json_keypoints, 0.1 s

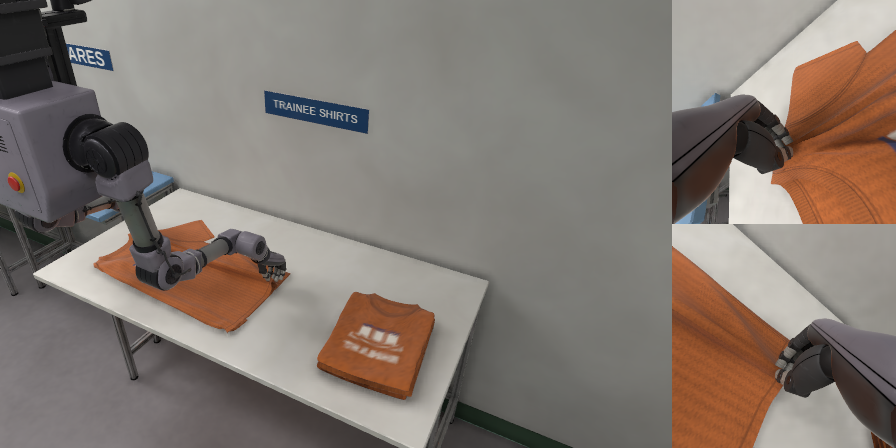R 476 -270 853, -5 -1 -100, 100 0 -5, 0, tips 16 44 122, 21 58 125, 5 59 124, -11 54 122, -30 55 109. L 488 347 854, -6 0 -100, -100 0 6, 0, tips 16 -43 122, 21 -58 125, 5 -58 125, -11 -54 122, -29 -54 109. Base. Camera -583 -1060 1900, 76 38 -53, 46 -89 2
{"right": {"points": [482.3, -268.7, 973.2, 466.1, -269.5, 853.9, 486.1, -269.5, 852.8], "thumb": [16.0, 44.4, 121.6], "index": [21.5, 58.5, 124.8], "middle": [5.0, 58.7, 124.5], "ring": [-11.4, 54.1, 121.7], "little": [-29.8, 55.3, 109.3]}, "left": {"points": [494.9, 346.5, 973.5, 478.3, 346.9, 854.2, 498.3, 347.0, 853.1], "thumb": [15.5, -43.0, 122.1], "index": [21.4, -58.3, 125.3], "middle": [5.0, -57.9, 124.7], "ring": [-11.4, -54.0, 122.3], "little": [-29.5, -53.7, 108.9]}, "base": [0.0, 0.0, 0.000]}

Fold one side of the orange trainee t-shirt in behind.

{"right": {"points": [474.9, -269.1, 988.9, 454.6, -270.1, 870.3, 474.5, -270.1, 868.5], "thumb": [19.0, 66.2, 110.5], "index": [20.4, 43.0, 118.5], "middle": [5.0, 52.2, 122.1], "ring": [-11.5, 54.1, 121.7], "little": [-30.0, 55.2, 109.3]}, "left": {"points": [488.5, 347.2, 988.2, 467.7, 347.4, 869.6, 487.7, 347.5, 867.8], "thumb": [18.5, -66.7, 110.1], "index": [20.4, -42.3, 118.9], "middle": [5.0, -48.9, 120.7], "ring": [-11.4, -52.3, 121.9], "little": [-29.6, -53.4, 108.9]}, "base": [-0.1, 0.0, 0.000]}
